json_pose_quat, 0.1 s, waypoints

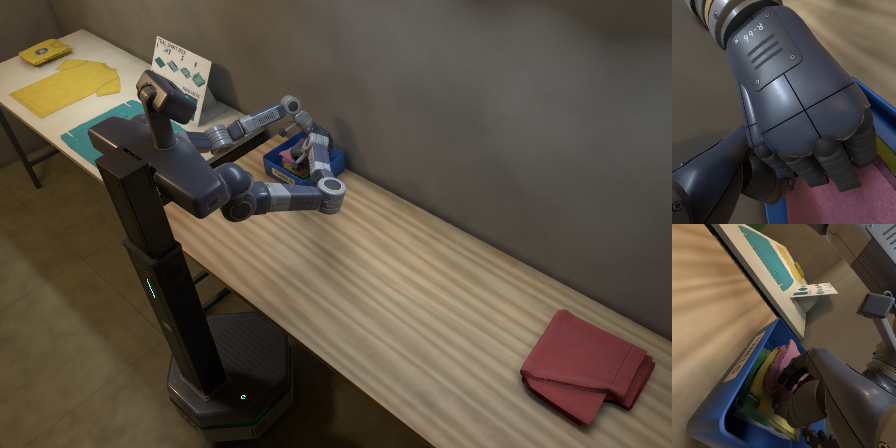R 576 26 899, 28 11 -95, 3 99 12, 17, tips 15 33 124, 21 66 125, 4 64 125, -12 60 121, -28 62 109. L 665 24 899, 22 15 -96, -11 99 12, 18, tips 15 -33 124, 21 -66 125, 4 -66 125, -13 -61 121, -28 -63 109. Base. Camera -627 -1324 2305, 51 51 -69, 66 -75 -6
{"right": {"position": [0.576, 0.026, 0.899], "rotation": [0.139, 0.022, 0.988, 0.059], "gripper": 0.017, "thumb": [0.015, 0.033, 0.124], "index": [0.021, 0.066, 0.125], "middle": [0.004, 0.064, 0.125], "ring": [-0.012, 0.060, 0.121], "little": [-0.028, 0.062, 0.109]}, "left": {"position": [0.665, 0.024, 0.899], "rotation": [0.116, -0.050, 0.990, 0.069], "gripper": 0.018, "thumb": [0.015, -0.033, 0.124], "index": [0.021, -0.066, 0.125], "middle": [0.004, -0.066, 0.125], "ring": [-0.013, -0.061, 0.121], "little": [-0.028, -0.063, 0.109]}, "base": [0.000, 0.000, 0.000]}

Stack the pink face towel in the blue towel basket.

{"right": {"position": [0.575, 0.032, 0.943], "rotation": [0.140, 0.023, 0.988, 0.061], "thumb": [0.015, 0.031, 0.124], "index": [0.021, 0.065, 0.125], "middle": [0.004, 0.065, 0.125], "ring": [-0.012, 0.063, 0.121], "little": [-0.028, 0.065, 0.109]}, "left": {"position": [0.665, 0.029, 0.943], "gripper": 0.020, "thumb": [0.015, -0.029, 0.125], "index": [0.021, -0.065, 0.126], "middle": [0.004, -0.065, 0.125], "ring": [-0.013, -0.065, 0.121], "little": [-0.028, -0.067, 0.109]}, "base": [0.000, 0.000, 0.001]}
